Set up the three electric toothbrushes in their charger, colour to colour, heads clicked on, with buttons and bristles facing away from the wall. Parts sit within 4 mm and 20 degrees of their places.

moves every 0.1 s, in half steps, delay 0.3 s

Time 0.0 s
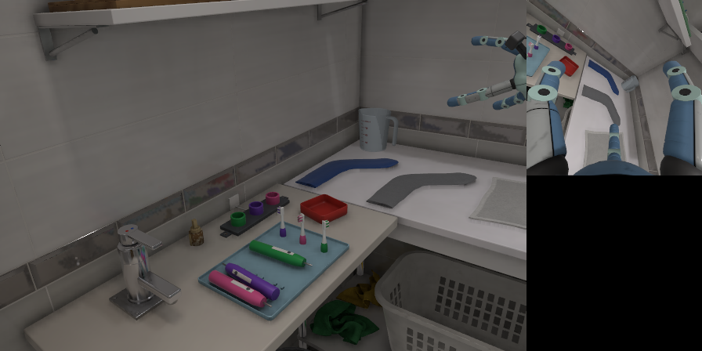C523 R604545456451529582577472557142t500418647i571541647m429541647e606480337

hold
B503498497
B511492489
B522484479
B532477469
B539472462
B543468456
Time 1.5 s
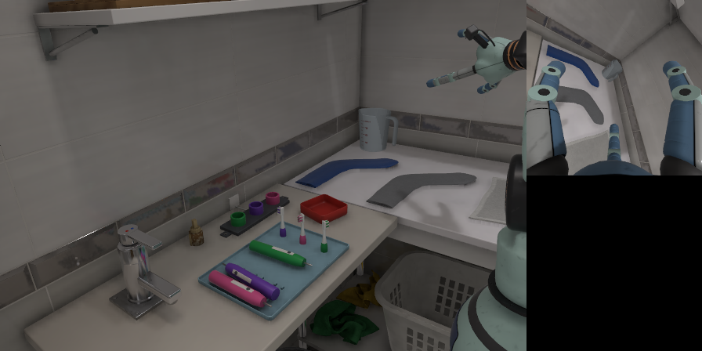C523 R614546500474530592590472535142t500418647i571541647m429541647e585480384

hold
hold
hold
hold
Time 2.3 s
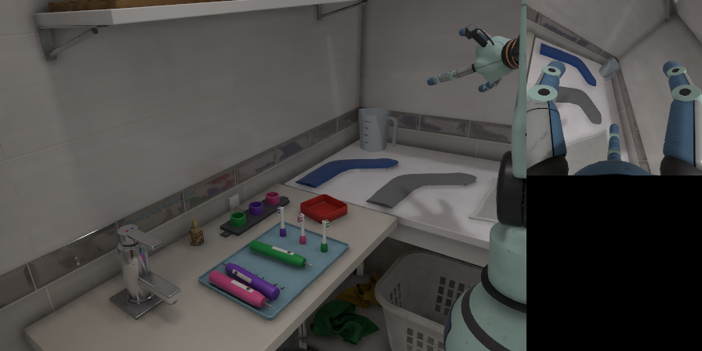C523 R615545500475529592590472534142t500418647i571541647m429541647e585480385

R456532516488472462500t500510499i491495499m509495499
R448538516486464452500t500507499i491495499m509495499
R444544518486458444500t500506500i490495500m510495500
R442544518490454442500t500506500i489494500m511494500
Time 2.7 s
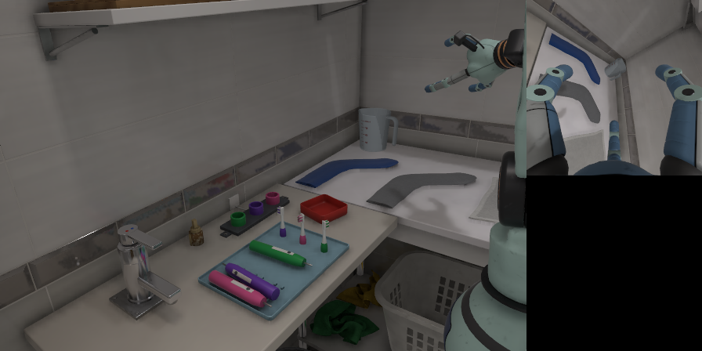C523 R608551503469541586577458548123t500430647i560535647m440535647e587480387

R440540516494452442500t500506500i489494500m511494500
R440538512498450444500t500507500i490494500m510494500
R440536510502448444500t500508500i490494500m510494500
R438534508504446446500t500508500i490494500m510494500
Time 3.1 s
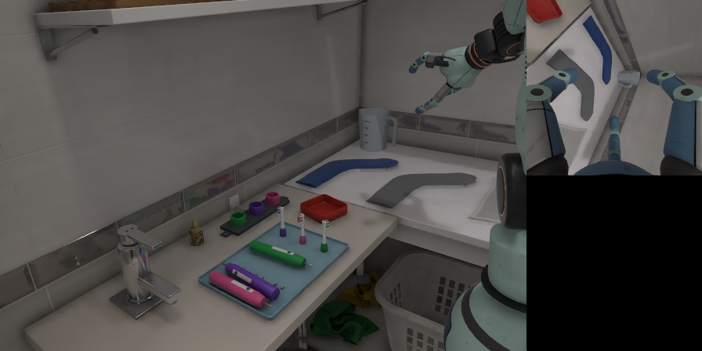C523 R595561507465563570532438572099t500438646i548528647m452528647e591479391

R436532506506446448500t500509500i490494500m510494500
R434530504508444450500t500509500i496497500m504497500
R432528500510442452500t500511500i496497500m504497500
R428526494514442454500t500512500
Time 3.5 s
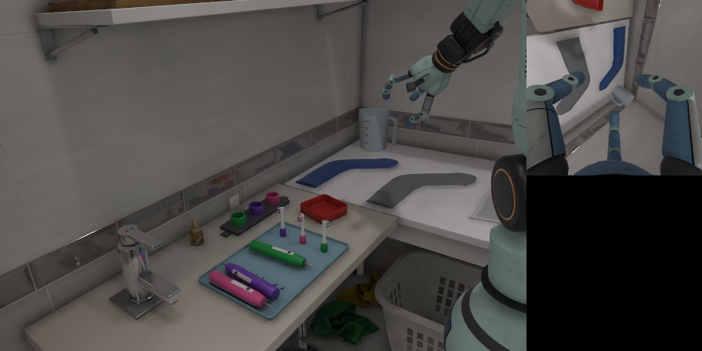C523 R582569508469575558475435572075t500448646i536521647m464521647e593479396

R424526488516440456500t500503500i493496499m507496499
R418524482516438460500t500512497i481489494m519489494
R412524476516438462500t500504499i495498499m505498499
R406524468516438466500t500502500i505503501m495503501
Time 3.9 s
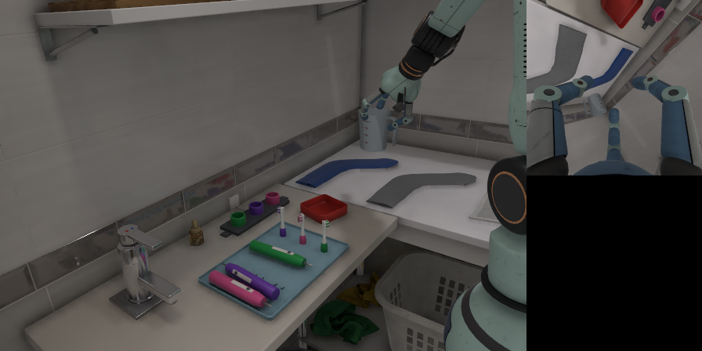C523 R566575508473581552427447543059t500460647i532518647m468518647e593480400

R400524458516436470500t500497502
R396528448516436474500
R398532442512440478500
R402536436506446482500
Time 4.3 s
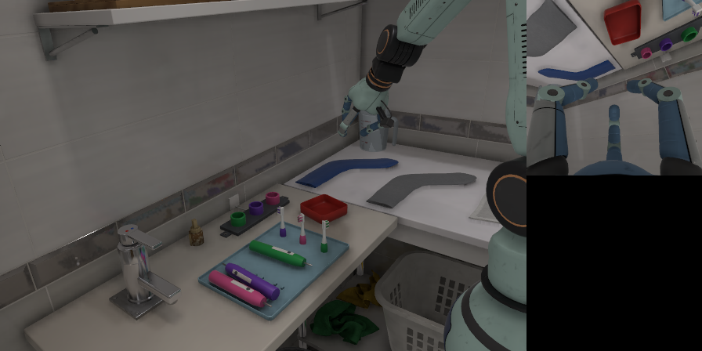C523 R545580501471582549405469496053t500463646i529517646m471517646e591480403

R406540432502450484500
R412546426498452484500
R420554424494454484500
R428560422490456480500
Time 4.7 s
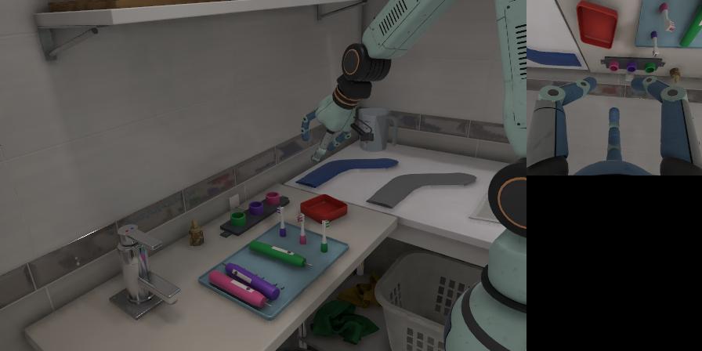C523 R523588487465585540412485455057t500463647i532518646m468518646e586481407

R434568422486460476500
R446580422484466474500
R456586426482472470500
R470580438482480470500
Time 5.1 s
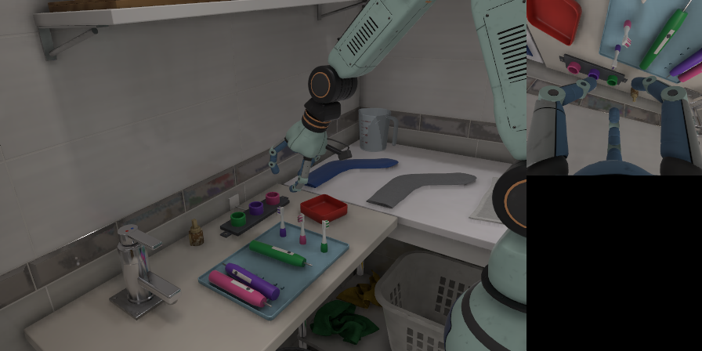C523 R507601470468592523430494429057t500463647i532518646m468518646e575485413

R484570452486488474500
R494554466490494480500
R498534480494498488500
R498516490498500494500
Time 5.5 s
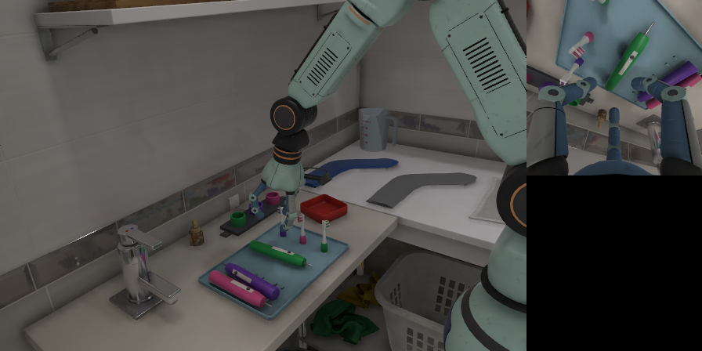C523 R500619456487599508441499419057t500463647i532518646m468518646e559494419

hold
R500500500
R502500500
R502502500
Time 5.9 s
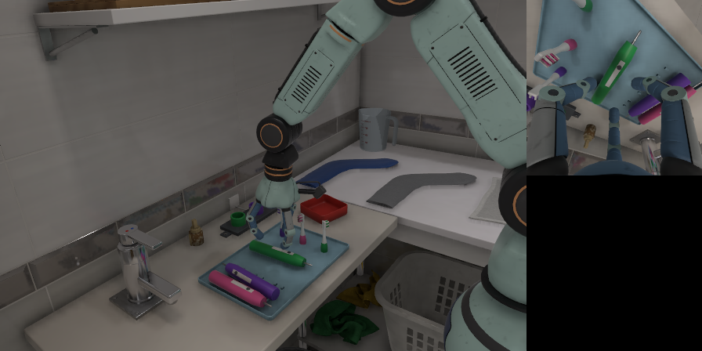C523 R500624453493600505442500418057t500463647i532518646m468518646e555497420

R498508500
R496520500
R496534500
R496544498
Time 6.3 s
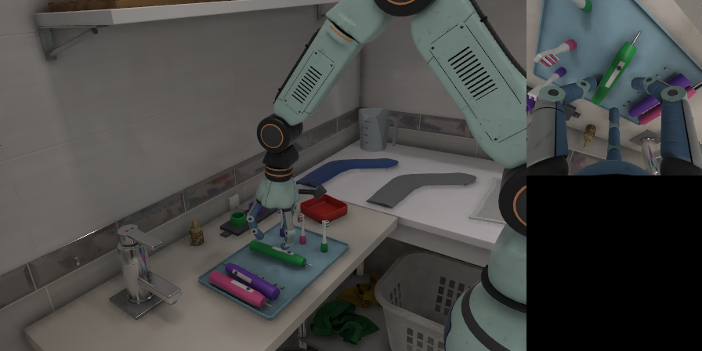C523 R500625453493600505442500419057t500463647i532518646m468518646e554497421

R496542498
R496536500
R500524500
R500514500
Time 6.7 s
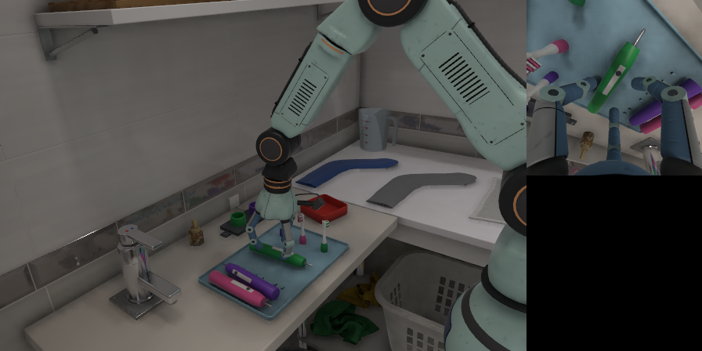C523 R499633453493600505442500419057t500463647i532518646m468518646e550501423

hold
R500502500
Rt500506499i495497500m505497500
Rt500512499i490494500m510494500
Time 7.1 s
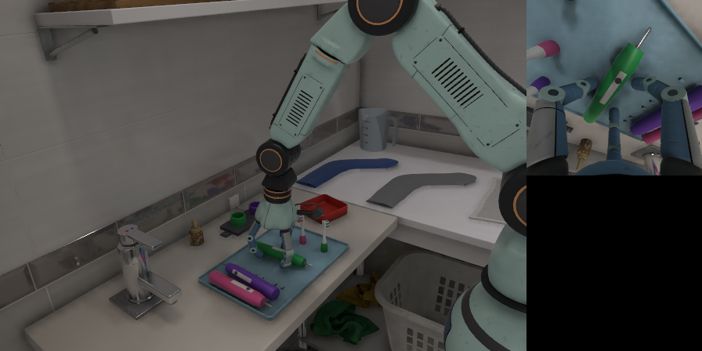C523 R499637453493600505442500419057t500463647i532518646m468518646e548504424

Rt500512500i490494500m510494500
Rt500505500i496498500m504498500
Rt500502499i496498498m504498498
Rt500507497i491495496m508495496
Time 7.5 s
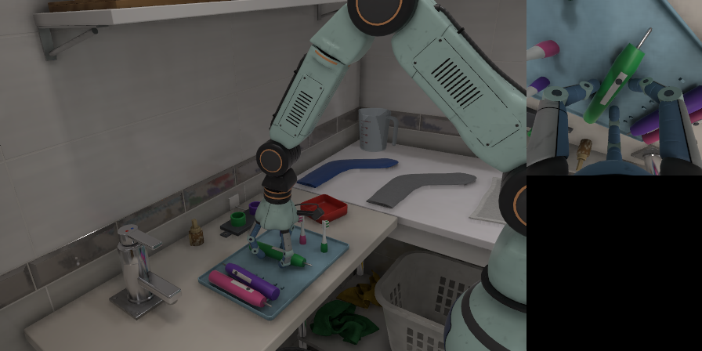C523 R499637453493600505442500419040t500472646i524514647m476514646e548504424

Rt500512495i486491493m514491493
Ri489492495m511492495
Rt500513495i489491495m511492495
R500496500
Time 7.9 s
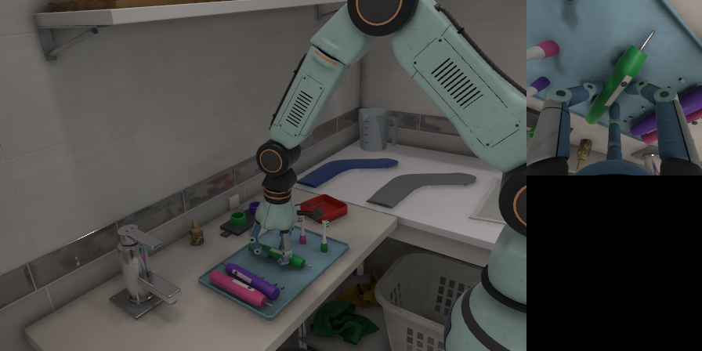C523 R499637453493600505442500419031t500473646i518513644m482512644e548504424

R500490500m507493497
R500476500
R500464500
R500454500
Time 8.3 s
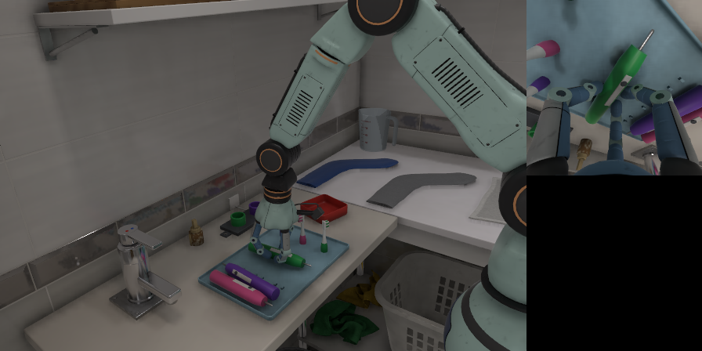C523 R499636453493600505442500419023t500473646i512511643m488511642e548503424

R500450500
R500458500
R500472500
R500486500
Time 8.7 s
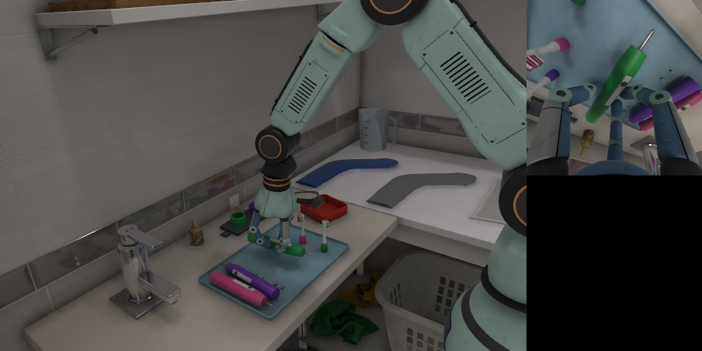C523 R499627453493600505442500419023t500473646i512511642m488511643e553498421

R500496500
hold
hold
R498496502504492498500
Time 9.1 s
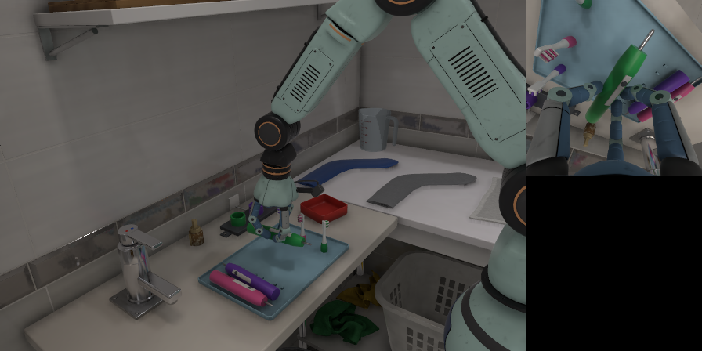C523 R499623453493600505442500419023t500473646i512511642m488511643e555497420

R494494508508482496500
R490490512516470492500i496493497m504492496
R486486518522460488500
R482482524528448484500
R480478530534440480500
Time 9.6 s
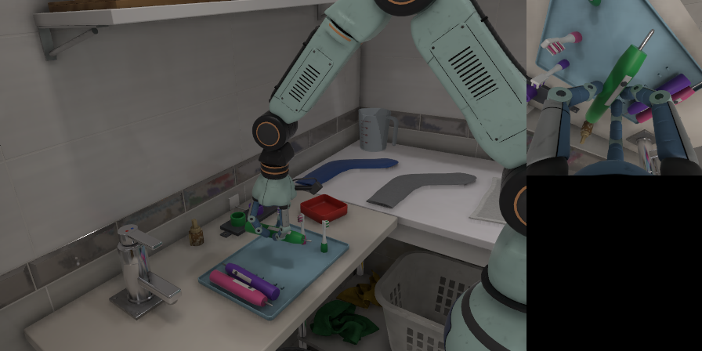C523 R498622454495599511453507412023t500473646i512511642m488511643e554497419

R478478534538438478500
R478480534538442476500
R478482536540440472500
R478484538542442470500
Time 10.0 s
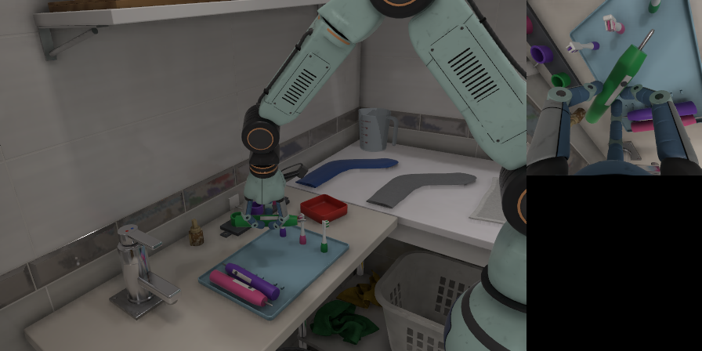C523 R494617461500594533496533406023t500473646i512511642m488511643e551497416

R480484540542444468500
R482486542542446466500
R482488542544448464500
R482490542546450464500i497492497m504491496
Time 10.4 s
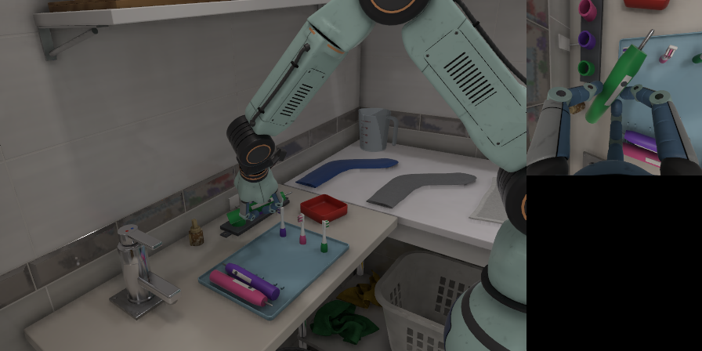C523 R489613470500581559544553428023t500473646i512511642m488511643e547500414

R482492544546452462500
R482494544548452462500
R482496544550452462500
R482498544550454464500
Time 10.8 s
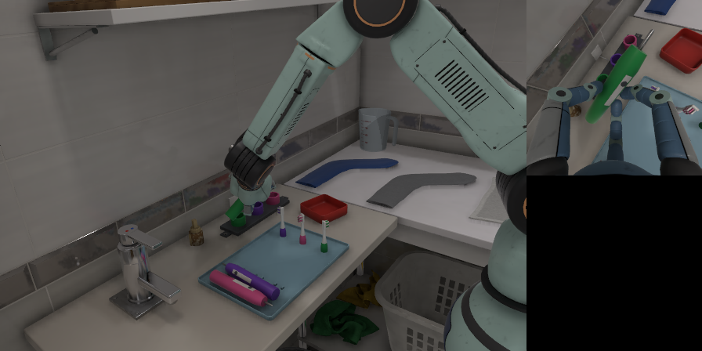C523 R485610481492559581580552470023t500473646i512511642m488511643e541505415

R482502542550454464500
R484506540550456466500
R488510532544460472500
R490514522536464478500
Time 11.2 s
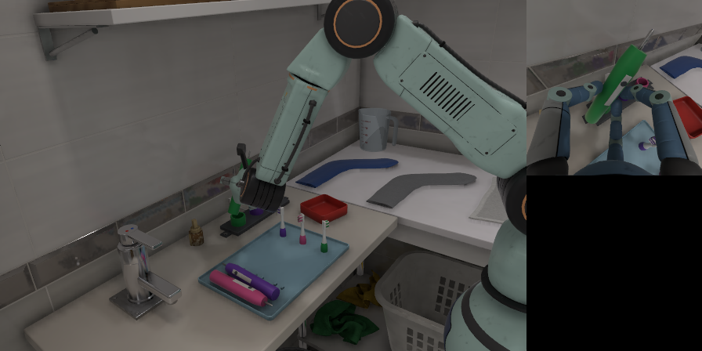C523 R480609490474531591594529517023t500473646i512511642m488511643e535513420

R494512512526474486500
R498512508518482492500
R500506504508490496500
hold
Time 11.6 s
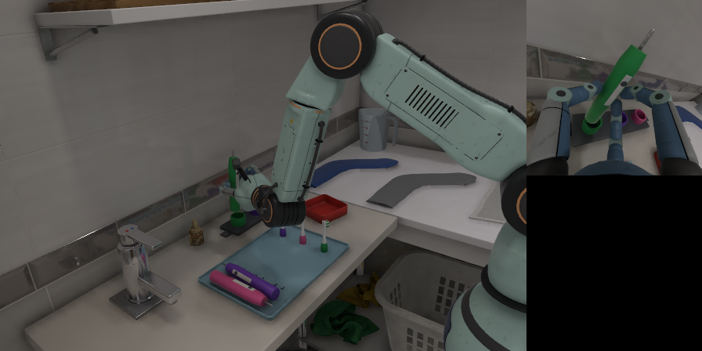C523 R477611495454513588589504546023t500473646i512511642m488511643e533521428

hold
hold
R502502502
R504506502502500500500
R504514500
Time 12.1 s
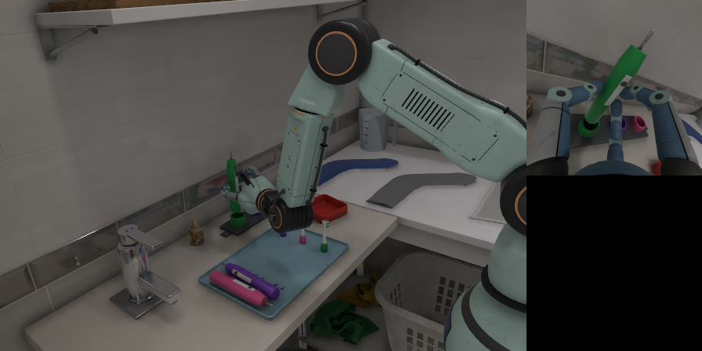C523 R477612496450511586587501550023t500473646i512511642m488511643e533522430

R504520500502500500500
R504526500
R502528500
R500528500
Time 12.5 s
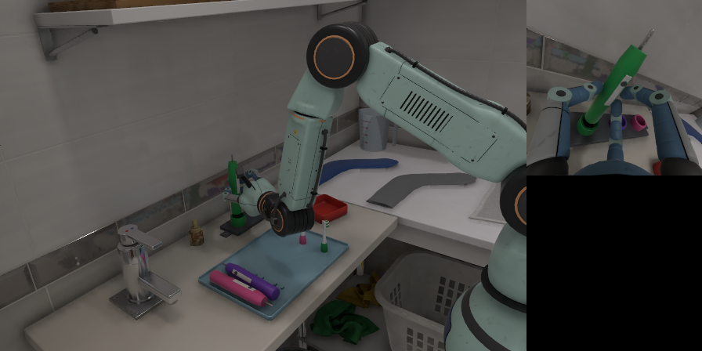C523 R478614496450510586587500550023t500473646i512511642m488511643e531525431

R500524500
R500518500
R500510500m504490496
Ri498491497
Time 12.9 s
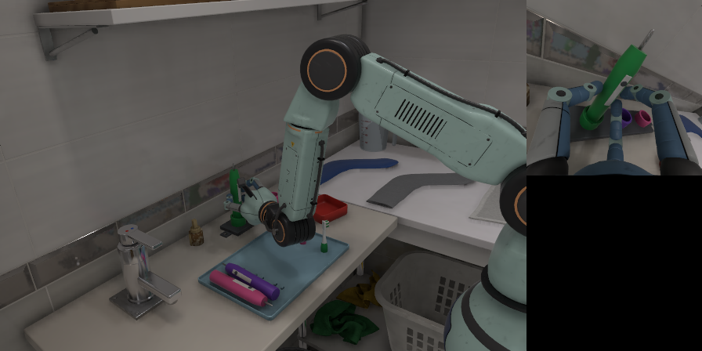C523 R478620496450509586587500550023t500473646i512511642m488511643e529530432

hold
Ri495494497m504493497
hold
Ri496494497m504494497
Rt500508497i501497499m499497499
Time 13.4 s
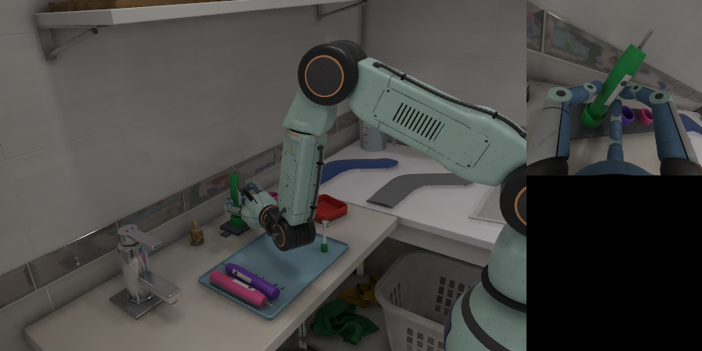C523 R478622496450509586587500550023t500473646i511511642m489511643e528531433

Rt500499500i511503503m489503503
Rt500493501i517506504m482507504
Rt500491501i518507504m481507504
R500500500i513505502m487505502
Rt500497500i506502501m495502501
Ri501500500m499500500
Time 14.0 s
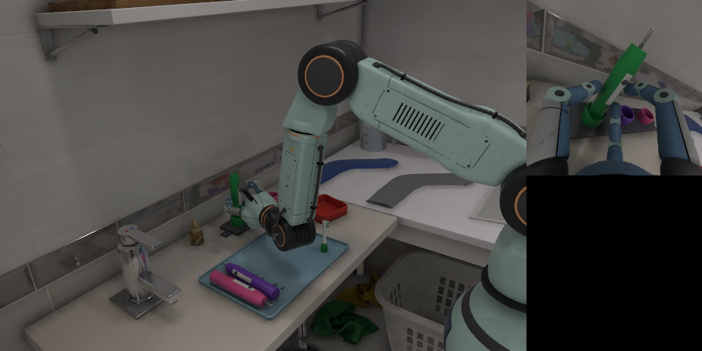C523 R478622496450509586587500550046t500468647i525516646m474516646e528531433

hold
hold
hold
hold
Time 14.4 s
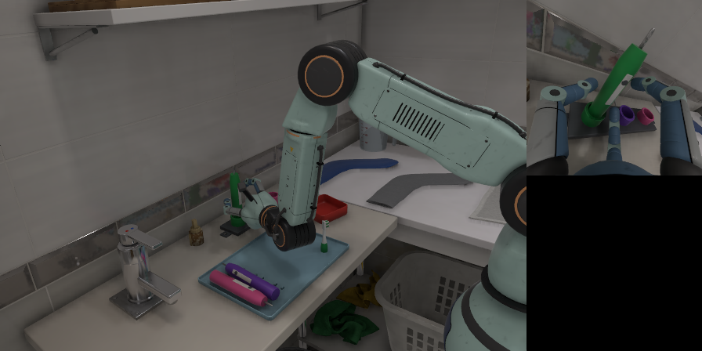C523 R478622496450509586587500550055t500465647i531518647m469518647e528531433

R504500490
R510500478
R514502464496500498500
R516504452490498498500
R510504446476494496500
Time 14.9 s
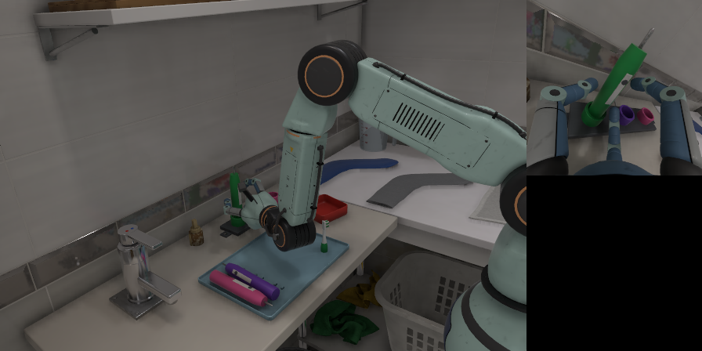C523 R479622494450509586587500550054t500465647i530518647m469518647e528531432

R502506446462488492500t500501500m501499500
R494508442448484488500t500505499i495497499m506497499
R486508436438482484500t500501500i499500500m501500500
R482500422434484484500t500506498i493496498m507496498
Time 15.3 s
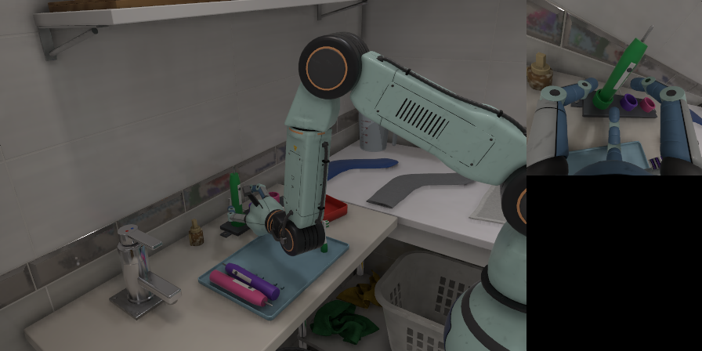C523 R481623484448522583585505552054t500465647i530518647m469518647e531522426

R484492412434490486500t500499500i501500500m499500500
R484482408440504494500
R480476406444518504500i503501501
R478478416450536514500
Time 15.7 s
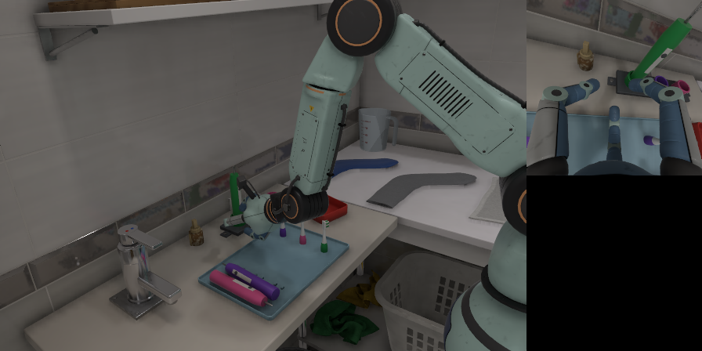C523 R478625468444559558580522556045t500469646i526515646m474515646e543505420

R478482430454552520500
R484488444458560520500
R490494458462564520500
R496498468464566518500
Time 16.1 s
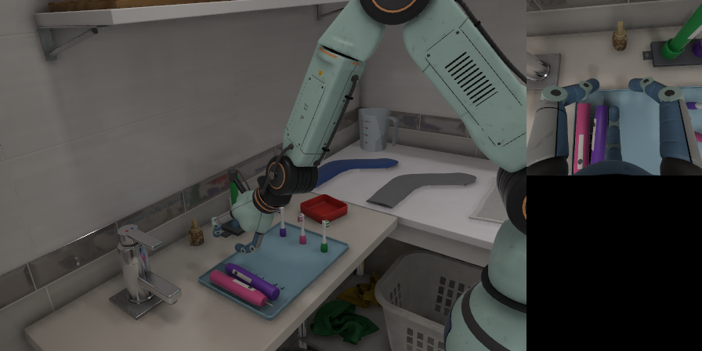C523 R474621448448575541586545526049t500467646i529516646m472516646e548498411

R500500472464568516500
R500502476466568516500
R504504478466570514500
R506506478466570512500
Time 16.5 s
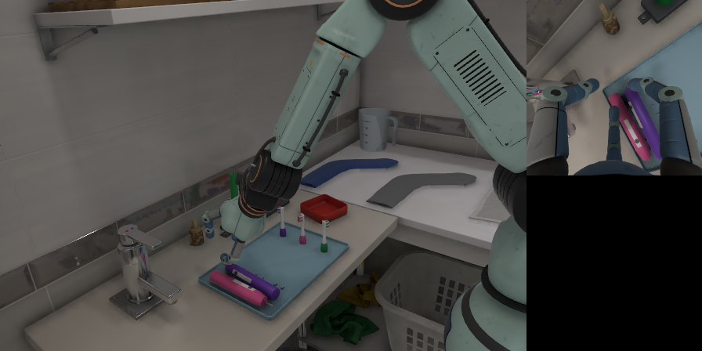C523 R472620439457580542577557470050t500467646i529516646m472516646e547497406

R506508478466570510500
R508508480468570508500
R508510480468572506500
R510510480466572504500
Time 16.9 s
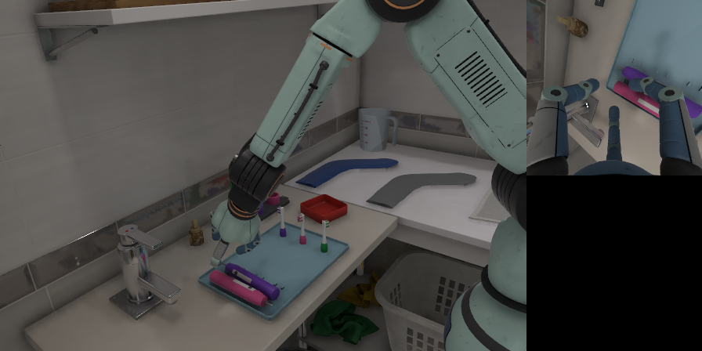C523 R473621434471586541541550424050t500467646i529516646m472516646e546498404

R510510480464572502500
R510510478464570498500
R508510478464568496500
R504508480468560496500
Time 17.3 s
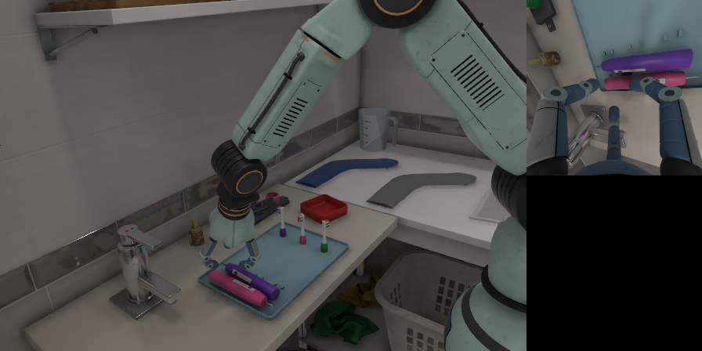C523 R475623429486594530491529405050t500467646i529516646m472516646e543500405

R502504482472550496500
R500502486476536496500
R498500490484522498500
R500500496492510500500
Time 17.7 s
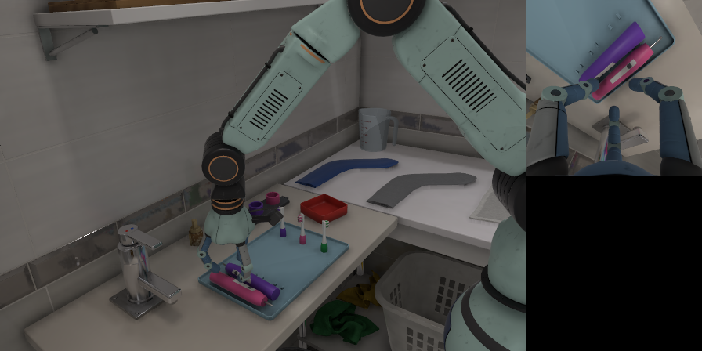C523 R477625424498600510447507416050t500467646i529516646m472516646e541503408

hold
R500500500500500500500
hold
hold
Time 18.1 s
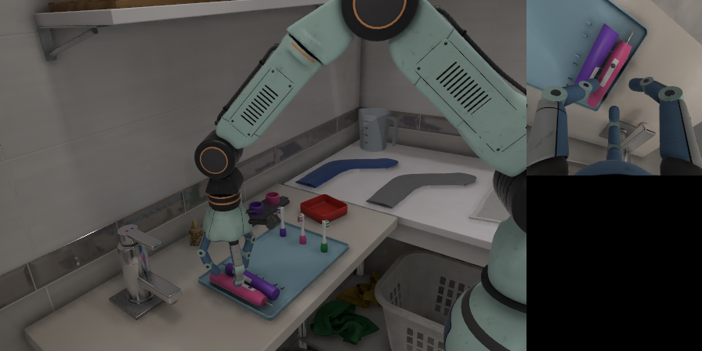C523 R477625422500600500435499424050t500467646i529516646m472516646e541504410

R498516500
R498532502
R498536502
R498532502
